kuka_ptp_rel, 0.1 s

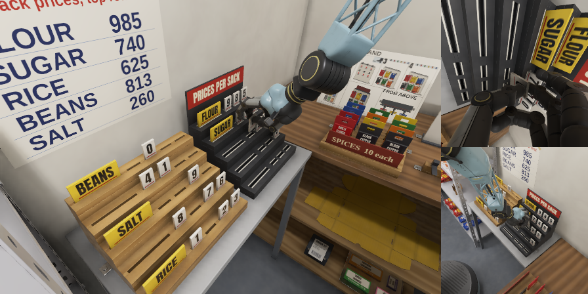R joints 67 49 25 122 6 -26 -49, 586 -463 966, 55 -33 -77, 78 -11 61, 0, tips 0 8 164, 30 51 178, 0 29 179, -30 -25 119. Torso joints 657. Camera 456 196 1364, 29 -74 -61, -93 -37 1

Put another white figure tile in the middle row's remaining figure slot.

PTP_REL {A1 -0.08, A2 0.83, A3 -0.14, A4 -0.19, A5 -0.24, A6 -0.58, A7 -0.06}
GRIP(0.3)
SET_torso({t1 1.8})
